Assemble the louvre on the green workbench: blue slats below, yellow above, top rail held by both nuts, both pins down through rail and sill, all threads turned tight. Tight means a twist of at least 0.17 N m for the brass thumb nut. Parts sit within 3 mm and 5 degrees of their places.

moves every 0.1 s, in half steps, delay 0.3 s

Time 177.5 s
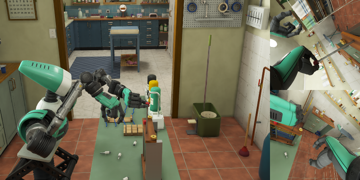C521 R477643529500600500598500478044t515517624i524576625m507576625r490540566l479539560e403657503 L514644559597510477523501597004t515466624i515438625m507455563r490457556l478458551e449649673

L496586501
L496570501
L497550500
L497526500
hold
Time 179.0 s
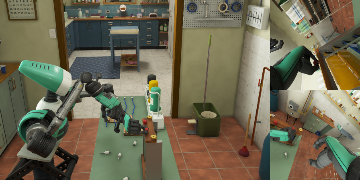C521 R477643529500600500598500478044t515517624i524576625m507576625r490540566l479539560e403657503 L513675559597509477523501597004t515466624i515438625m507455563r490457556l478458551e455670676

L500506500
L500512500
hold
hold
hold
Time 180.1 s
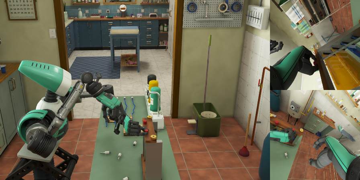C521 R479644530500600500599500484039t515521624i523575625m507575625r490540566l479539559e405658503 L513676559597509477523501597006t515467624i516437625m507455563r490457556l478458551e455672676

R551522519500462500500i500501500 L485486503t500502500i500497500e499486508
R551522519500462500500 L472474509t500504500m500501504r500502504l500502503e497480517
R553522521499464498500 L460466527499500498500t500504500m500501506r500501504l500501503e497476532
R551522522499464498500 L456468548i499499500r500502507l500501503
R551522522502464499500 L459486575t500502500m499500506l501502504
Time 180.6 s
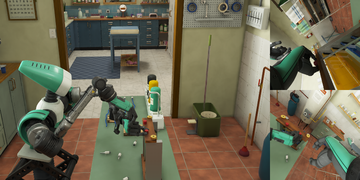C521 R492650535499600500599501516039t515520624i524574626m507574625r490540566l478539560e412659507 L511675560597509477523501597011t515470624i516434625m507455563r490457556l478458551e455670678

R553522521502462499500 L467502597m499500502r500500504
R554522522500462500500 L472512607i500499500m500500502r500500502l501501503
R554522522499464498500 L473512609m500500502r500500502
R553522521499464498500 L472512610m500501503l500500502e458504608
R551522519500464500500 L471512609m500500502r500500502
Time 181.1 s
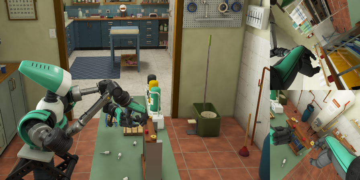C521 R506656540499600500588501547039t515520624i524574625m507574625r490540566l478539560e422659514 L501671576597508476524502597015t514474624i515432625m506456571r490459564l479461557e452669698

R551522519500464500500 L471512606m500500502l500500502
R551528519500466497500 L474512599
R538542514500474497500 L479510580
R523554508500484500500 L485506558r500501500
R509556498 L493504528501500502500
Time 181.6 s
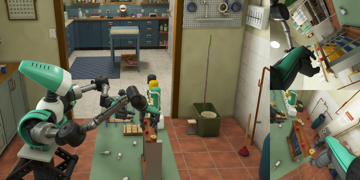C521 R519663546499600500569501572039t515520624i524574625m507574625r490540566l478539560e435657530 L494674603597508476524502597015t514474624i515431625m506457573r490459566l478461559e439671724

R502546496500498500500
R498528497 L499500498
hold
hold
hold
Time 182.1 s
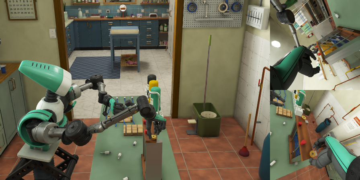C521 R523676547499600500561500579039t515520624i524574625m507574625r490540566l478539560e436663529 L492676613597509476524501597015t514474624i515431625m506457574r490460566l479461560e433672730

R501498502t500502500i500497500m500498500
R501496502500502500500t500505500i500495500m500496500
Rm500496500 L500500500
R498498501500500500500t500504500i500495500m500496500
Rt500503500i500495500m500496500
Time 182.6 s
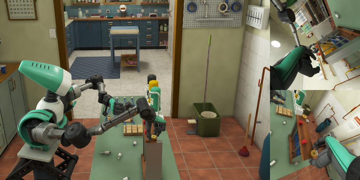C521 R523675548499600500561500579035t515521624i524571625m507572625r490540566l478539560e436663529 L492676613597509476524501597015t514474624i515431625m506457574r490460566l479461560e433672730

Rt500503500i500495500m500496500
Rt500503500i500495500m500496500
R500498500500504500500t500498500i500495500m500496500
R500500500500534500500i500497500m500496500e476508463
R499500498500568500500i500501500m500495500
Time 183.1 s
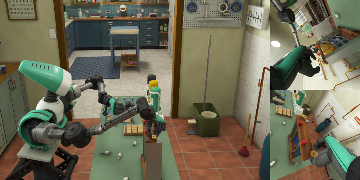C521 R523675548499600500561500579025t515525624i524565625m507566625r490540566l478539560e436663529 L492676613597509476524501597015t514474624i515431625m506457574r490460566l479461560e433672730

R496500498500586500500i500502500m500495500
R499500498499584498500t501511498i499494498m499495498r500500499l501500499
R499500498500554497500t502522494i498487496m499490495r500500497l501500497
R499500498502524499500t503530490i498484495m499485493
Rt502525492i498488496m499487494r500500497l501500497
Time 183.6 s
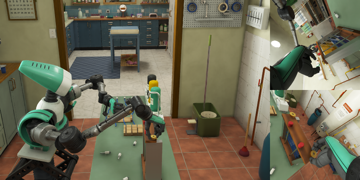C521 R523675548499600500590501544025t515523624i524564626m507564626r490540566l478539560e429665519 L492676613597509476524501597015t514474624i515431625m506457574r490460566l479461560e433672730

Rt502525491i498487495r500500497l501500497
R499498498498504501500t501523492i498488496
R499500498498532501500t501526490i497487495m500486493r500500497l500500498
R500500497500558500500i497487495r500500497l500500498e493482498
R499498498499548498500t501523492i497488496m500487494l500500498
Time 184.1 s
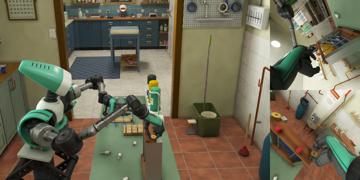C521 R523675548499600501596500528019t516528624i524560625m505563625r490540562l480539556e428665518 L492676614597509476524502597015t514474624i515431625m506457574r490460566l479461560e433672730

R498498497t500520494i498490496m500489495r500501497l500501498
R498500497500504500500t500522493i498488496m499488495
Rt501524491i498487495m499486494r499501498l500501499
Rt501526491i498486495r499501499l500501499
R498500497500506500500
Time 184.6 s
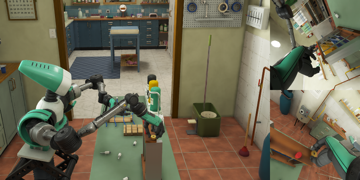C521 R524675548500600500600500499019t516528624i523561625m507564625r491541558l479540553e427662518 L492676614597509476524502597015t514474624i515431625m506457574r490460566l479461560e433672730

R499500496501544502500r500502499l500501499
R499500496500578500500
R498498497498564501500
R498498497498528501500
hold
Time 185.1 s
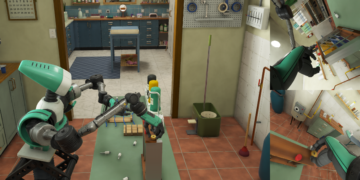C521 R524675548500600500594500465018t515528624i524560625m506564625r490543556l478541551e429661520 L492676614597509476524502597015t514474624i515431625m506457574r490460566l479461560e433672730

R498498497500500500500
R498500497500504500500
R498500497500532500500
R498500497500558500500
R498498497500548500500
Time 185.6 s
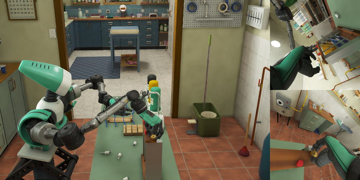C521 R524675548500600500590500457019t515528624i524560625m506564625r490543556l478541551e430660522 L492676614597509476524502597015t514474624i515431625m506457574r490460566l479461560e433672730

hold
hold
hold
R496498498501532502500e512486526 Le500498500
R496498498501560502500
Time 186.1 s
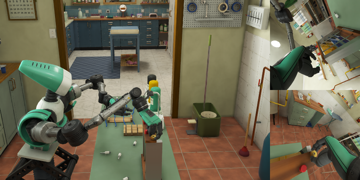C521 R524675548500600500576500435019t515528624i524560625m506564625r490543556l478541551e433658526 L492676614597509476524502597015t514474624i515431625m506457574r490460566l479461560e433672730

R496498498498550501500
R496498498498522501500
hold
hold
R494498499t502520494i497490496m500489496
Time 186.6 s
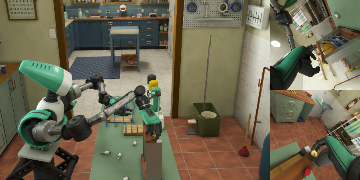C521 R524675548500600499553500415018t515528624i524560625m506564625r490543556l478541551e437656533 L492676614597509476524502597015t514474624i515431625m506457574r490460566l479461560e433672730

R494498499501500502500t500507499i499496499m500496499
Rt500499500i500501500m500501500
R494500499501498502500t499499500
R496500501t499499500i500501500m500502500
R496500501500490500500t499498500i500501500m500502500
